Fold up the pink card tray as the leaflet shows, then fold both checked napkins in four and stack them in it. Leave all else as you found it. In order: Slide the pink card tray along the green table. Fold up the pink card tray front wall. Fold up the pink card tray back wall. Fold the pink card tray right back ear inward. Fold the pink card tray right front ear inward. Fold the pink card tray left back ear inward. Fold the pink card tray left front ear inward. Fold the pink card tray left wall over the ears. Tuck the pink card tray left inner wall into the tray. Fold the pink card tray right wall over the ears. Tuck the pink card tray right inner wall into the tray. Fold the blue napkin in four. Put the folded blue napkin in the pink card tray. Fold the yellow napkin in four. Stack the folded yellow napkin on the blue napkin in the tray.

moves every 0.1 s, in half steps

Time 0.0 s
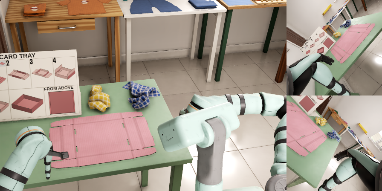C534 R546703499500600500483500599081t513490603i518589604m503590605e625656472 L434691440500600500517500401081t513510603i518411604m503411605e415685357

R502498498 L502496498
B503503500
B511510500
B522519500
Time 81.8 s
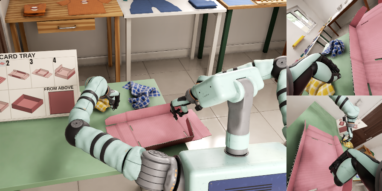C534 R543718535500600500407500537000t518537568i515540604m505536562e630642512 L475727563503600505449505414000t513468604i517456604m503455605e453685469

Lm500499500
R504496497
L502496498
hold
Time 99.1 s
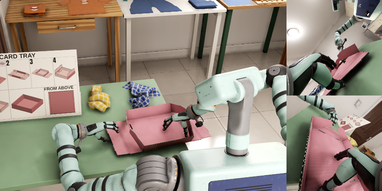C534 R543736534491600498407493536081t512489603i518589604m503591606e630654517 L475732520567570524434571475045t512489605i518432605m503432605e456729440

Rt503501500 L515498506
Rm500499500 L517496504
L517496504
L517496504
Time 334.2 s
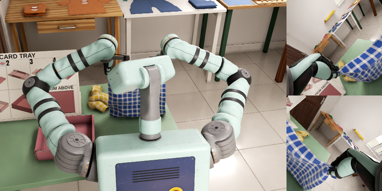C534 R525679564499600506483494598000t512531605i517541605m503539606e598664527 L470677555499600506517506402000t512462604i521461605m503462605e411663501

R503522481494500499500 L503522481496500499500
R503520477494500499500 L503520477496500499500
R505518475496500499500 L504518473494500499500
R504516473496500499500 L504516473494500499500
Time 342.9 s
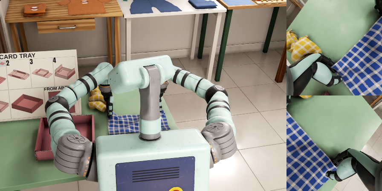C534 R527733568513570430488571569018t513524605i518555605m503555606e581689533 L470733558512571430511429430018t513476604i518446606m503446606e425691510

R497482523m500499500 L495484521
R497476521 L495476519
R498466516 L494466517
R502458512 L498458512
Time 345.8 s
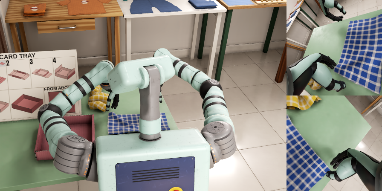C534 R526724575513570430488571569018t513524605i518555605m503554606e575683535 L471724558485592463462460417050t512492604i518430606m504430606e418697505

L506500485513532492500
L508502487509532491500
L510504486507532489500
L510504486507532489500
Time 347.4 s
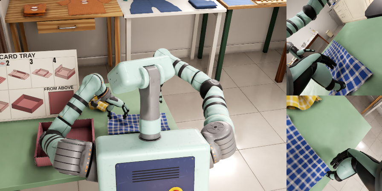C534 R526724574513570430488571569018t513524605i518555605m503554606e575683535 L479730548500600500401500488050t512492604i518430606m504430606e419721495

L503520494499506496500
hold
L500500498
hold
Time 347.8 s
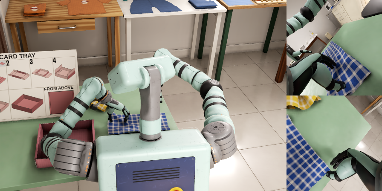C534 R527724574513570430488571569018t513524605i518555605m503554606e575683535 L480733547502600500400502491050t512492604i518430606m504430606e420723494

hold
L500500498
L500502498
L500502498
L500504498
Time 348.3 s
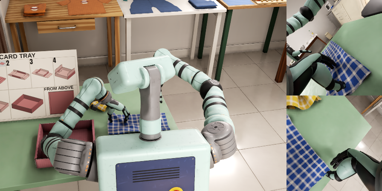C534 R527724574513570430488571569018t513524605i518555605m503554606e575683535 L480734548502600500400502491050t512492604i518430606m504430606e420724494

L500504498
L499506496
L498498498500500500500
hold
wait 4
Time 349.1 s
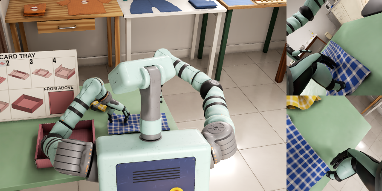C534 R527724574513570430488571569018t513524605i518555605m503554606e575683535 L480734548502600500400502491050t512492604i518430606m504430606e420724494

Le492490503
hold
Le492488501
hold
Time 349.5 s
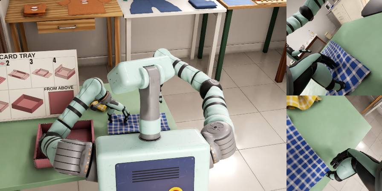C534 R526724575513570430488571569018t513524605i518555605m503554606e575683535 L479734548502600500400502491050t512492604i518430606m504430606e418722494

hold
hold
hold
L500498498e488484504
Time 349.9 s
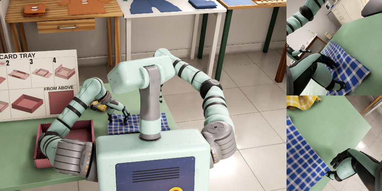C534 R527724574513571430488571569018t513524605i518555605m503554606e575682535 L480734548502600500400502491050t512492604i518430606m504430606e418721494

L502496498e462452505
Le452430507
Le456420506
Le465418507
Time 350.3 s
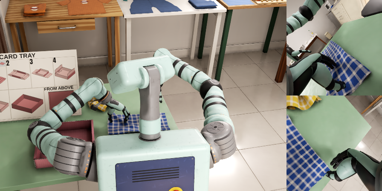C534 R526724574513570430488571569018t513524605i518555605m503554606e575682535 L480734548501600500400501491050t512492604i518430606m504430606e408707496

L500498498e473416508
Le481418509
Le491418507
Le499420508
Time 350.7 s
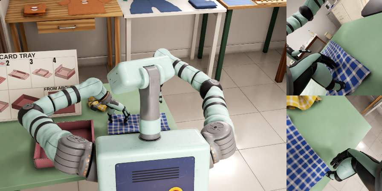C534 R526724574513570430488571569018t513524605i518555605m503554606e575683535 L480734548502600500400502491050t512492604i518430606m504430606e404688497

Le507424509
Le511432509
L500496498
hold
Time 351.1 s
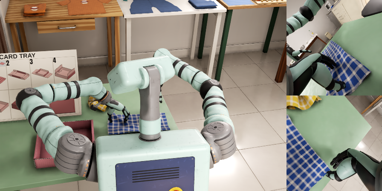C534 R526724574513570430488571569018t513524605i518555605m503554606e575683535 L480734548502600500400502490050t512492604i518430606m504430606e405674498

Le505498503
hold
R501498496
L502498498
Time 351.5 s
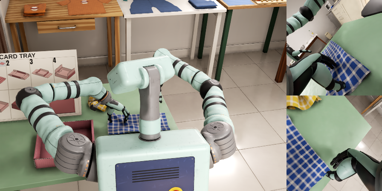C534 R526724574513570430488571569018t513524605i518555605m503554606e575683535 L479734548502600500400502490050t512492604i518430606m504430606e405673498

L500502498
L500504498
L502504498
L502504498500502498500
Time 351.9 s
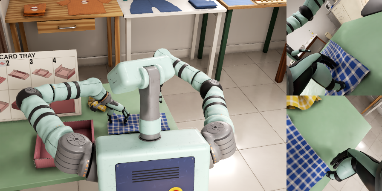C534 R526724574513570430488571569018t513524605i518555605m503554606e575683535 L479735548502600500400502490050t512492604i518430606m504430606e405674498

L500504498
L499504496
hold
L502498498
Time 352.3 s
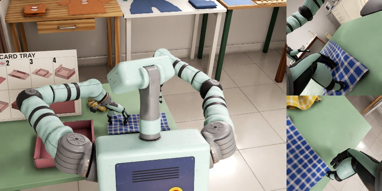C534 R526724574513570430488571569018t513524605i518555605m503554606e575683535 L479736548503600500400503491050t512492604i518430606m504430606e405675498

hold
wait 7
L502498500
hold
hold
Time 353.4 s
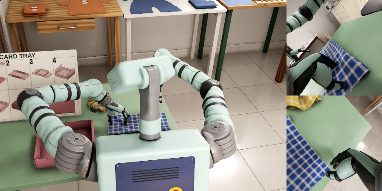C534 R526724574513570430488571569018t513524605i518555605m503554606e575683535 L480736548503600500400503491050t512492604i518430606m504430606e405675498

L499496496500498500500
L499496492500496500500
L501498492502494500500
L501498494502494500500
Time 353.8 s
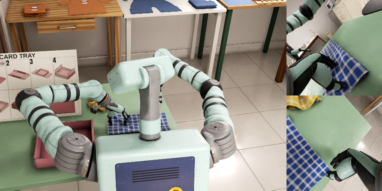C534 R526724574513570430488571569018t513524605i518555605m503554606e575683535 L480736547503600501401503488050t512492604i518430606m504430606e404674497

L501496494500496500500
L501496494500496500500
L501498492500494500500
L499498492
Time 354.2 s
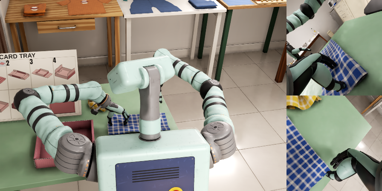C534 R526724574513570430488571569018t513524605i518555605m503554606e575683535 L480736546503600501401503484050t512492604i518430606m504430606e403674497

L499496496500498500500
hold
hold
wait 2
L501500496
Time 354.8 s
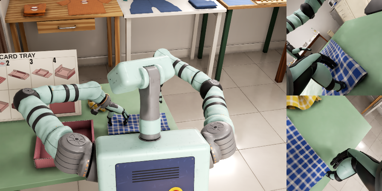C534 R526724574513570430488571569018t513524605i518555605m503554606e575683535 L479736546503600501401503484050t512492604i518430606m504430606e403673496

L501500494500498500500
L501500494
L501500494500498500500
L501498492
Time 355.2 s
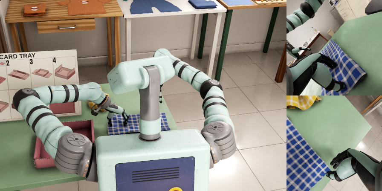C534 R526724574513570430488571569018t513524605i518555605m503554606e575683535 L479737545503600501402503482050t511492604i518430606m504430606e403673496

L501498492500498500500
L501498494500496500500t502501501
L503498494
L503498494500498500500t502500500
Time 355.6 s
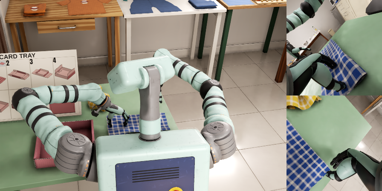C534 R526724574513570430488571569018t513524605i518555605m503554606e575683535 L480737544503600501402503480051t512493605i518430606m504430606e402672496

L501500494t502500500
Lt501498500i500502500m500502500
Lt501493499i500505499m500503499
Lt501491499i500506499m500504499
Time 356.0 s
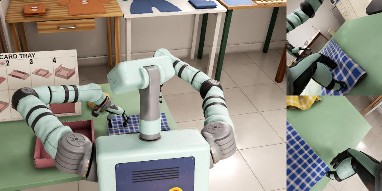C534 R526724574513570430488571569018t513524605i518555605m503554606e575683535 L480737543502600500402503480045t512490604i518433605m504432605e402672495

Lt501493500m500504500
Li500503500m500504500
L502498498
Lt500499500m500502500
Lm500502500
hold
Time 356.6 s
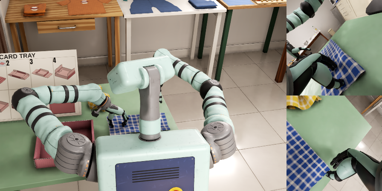C534 R526724574513570430488571569018t513524605i518555605m503554606e575683535 L480737543503600500402503480037t513486604i518437605m504437605e402672495

L502492498
L502484498
L510476501
L516472502t500505500i500494500m500493500
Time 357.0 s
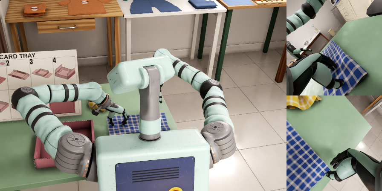C534 R526724574513570430488571569018t513524605i518555605m503554606e575683535 L481734543503600500402503480036t513485604i518437605m504438605e402671496

L512480500t500507500i500492500m500492500
L506492499t500506500
hold
hold
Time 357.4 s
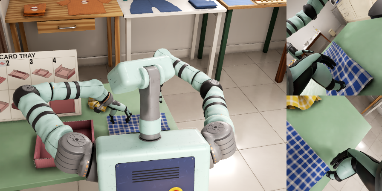C534 R526724574513570430488571569018t513524605i518555605m503554606e575683535 L482732544503600500402503480049t513492604i518429605m504430605e403670496

L527496504t500502500i500499500m500498500
L552496513500502500500t500507500i500493500m500493500e541500535
L561496516t500512500i500488500m500487500e550498538
L560496514500502502500t500514500i500489501m500486500
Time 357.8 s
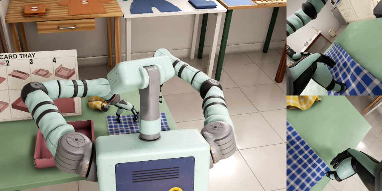C534 R526724574513570430488571569018t513524605i518555605m503554606e575683535 L489732546503600500402503481058t513496605i518425605m504426605e411669502

L558494514502502502500
L554496513502502500500i500496500
L533496508
L510496501
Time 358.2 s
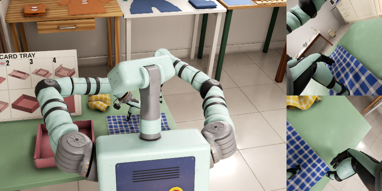C534 R527724574513570430488571569018t513524605i518555605m503554606e575683535 L502731549502600500402502482081t513507604i518414605m504414605e420669507

hold
hold
hold
hold
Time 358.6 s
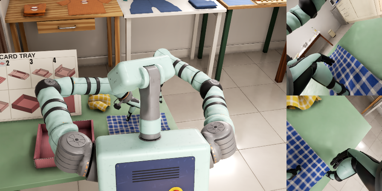C534 R526724574513570430488571569018t513524605i518555605m503554606e575683535 L502731549502600500402502482081t513508604i518414605m504414605e420669507

L499504496500502502500
L499510496
L501512496
L501512496
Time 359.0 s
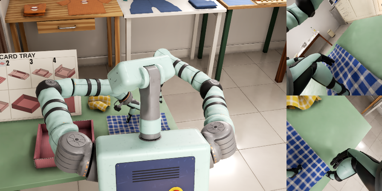C534 R527724574513570430488571569018t513524605i518555605m503554606e575683535 L502734549501600500401501483081t513508604i518414605m504414605e420670508

L499512494
L499510494
L499504496
hold
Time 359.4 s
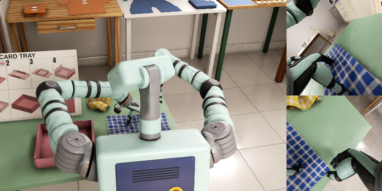C534 R527724574513570430488571569018t513524605i518555605m503554606e575683535 L502736548501600500401501483081t513508604i518414605m504414605e420672508

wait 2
L500500498
hold
L502500498
L502500498
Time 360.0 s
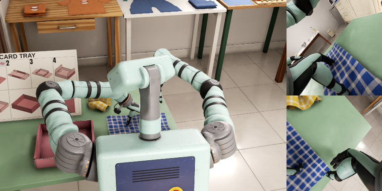C534 R526724574513570430488571569018t513524605i518555605m503554606e575683535 L502737549501600500401501483081t513508604i518414605m504414605e420672508

L500500498
L499500496
L499502496
Lt500499500
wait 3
Lt500492501i500504500m500506500
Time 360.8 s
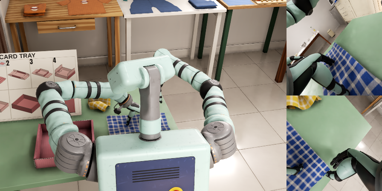C534 R526724574513570430488571569018t513524605i518555605m503554606e575683535 L502737548501600501401501483081t512508604i518414605m504413605e420672508

Lt500486501i500510500m500512500
L500502498t500486501i500511500m500513501
Lt501487500i500511499m500513500
Lt501496500i500501500m500502500
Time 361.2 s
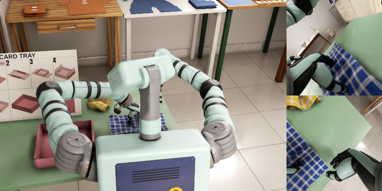C534 R526724574513571430488571569018t513524605i518555605m503554606e575683535 L502737549501600501401501483062t512499604i518424605m504424605e420672508

Lt501488500i500506500m500505500
L502502498t501481499i500510500m500507500
Lt501480498i500512499
Lt501482498i500510499m500507499
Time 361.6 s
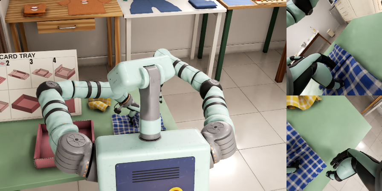C534 R526724574513570430488571569018t513524605i518555605m503554606e575683535 L502737549501600500401501483043t512487604i518434605m504431605e420672508

L500502498500502500500t501491499i500507499m500507499
Lt500498500i500504500
L499500496500500500500i500502500m500504500
Lt500502501
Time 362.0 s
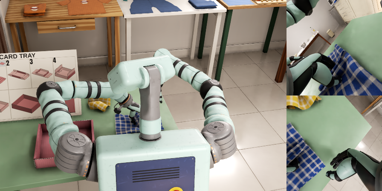C534 R527724574513570430488571569018t513524605i518555605m503554606e575683535 L502737549501600500401501484024t513476603i518441605m504439604e420673508

L500502498t500503501m500502501
hold
Lt500503501i500500501
Lt500503501
Lm500501500
Lm500502500
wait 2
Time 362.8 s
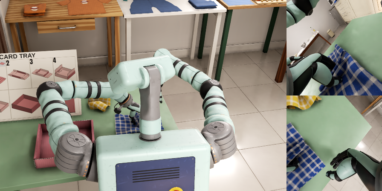C534 R527724574513570430488571569018t513524605i518555605m503554606e575683535 L502737549501600500401501484024t513478604i518441605m504442605e420673508

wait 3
L499502496t500498500i500503500m500502500
Lt501492498i500506498m500504499
Lt501486496i500510497m500506498
L500500498t501486496i500509497m500506498
L500500498
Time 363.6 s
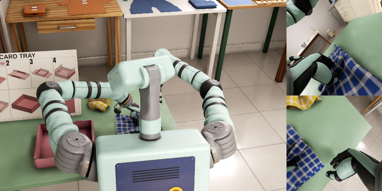C534 R526724574513570430488571569018t513524605i518555605m503554606e575683535 L502737549501600500401501484006t513467601i518450603m504447603e420673508

Li500504500m500503500
hold
Lt501495499i499505499m500503500
Lt501494499i499505499m500503500
Lt501493498i500506499m500503500
Lt501492497i500506498m500504499
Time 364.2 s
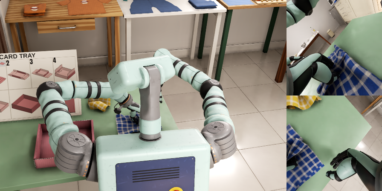C534 R527724574513570430488571569018t513524605i518555605m503554606e575683535 L502737549501600500401501484003t513466602i518452604m504450604e420673508

Li500507498m500504499
Lt501491497
hold
hold
Lm500504500
Li499507497m500504499
Lt502490496
Lm500504499
hold
Li500507498
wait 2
Li500508497
Lt502489496
L500496498
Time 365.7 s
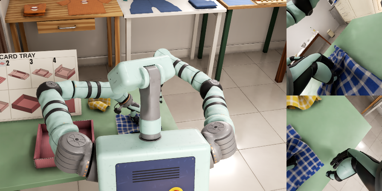C534 R527724574513570430488571569018t513524605i518555605m503554606e575683535 L502737549501600500401501484002t513466602i517452604m504452604e420673508

L500492498
L500490498
L499484496m500504498
L499480496
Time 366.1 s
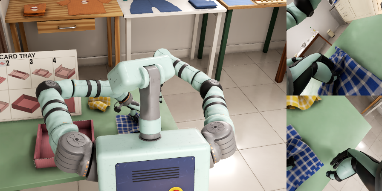C534 R526724574513570430488571569018t513524605i518555605m503554606e575683535 L502735548501600500401501484001t513466602i517452604m504453604e420671508

L500478498
L500476498
L500474498
L502472498
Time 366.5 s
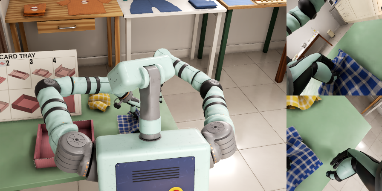C534 R526724574513570430488571569018t513524605i518555605m503554606e575683535 L502730549501600500401501484001t513466602i517452604m503453604e419669507

L502468498
L500464498
L500464498
L500462498
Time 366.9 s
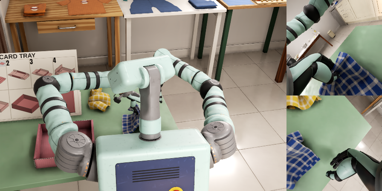C534 R527724574513570430488571569018t513524605i518555605m503554606e575683535 L502722549501600500401501484001t513466602i517452604m503453604e419666506

L500462498
L499462496e504480497
L501462496
L502462498
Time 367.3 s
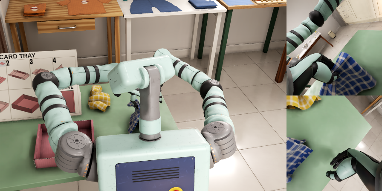C534 R526724574513570430488571569018t513524605i518555605m503554606e575683535 L502714548501600500401501484001t513466602i517452604m503453604e419661505

L500464498
L500468498
L500472498
L502476498
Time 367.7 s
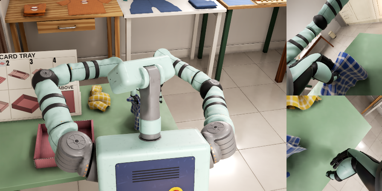C534 R526724574513570430488571569018t513524605i518555605m503554606e575683535 L502708548501600500401501484001t513466602i517452604m503453604e419658504

L500480498
L500486498
hold
hold
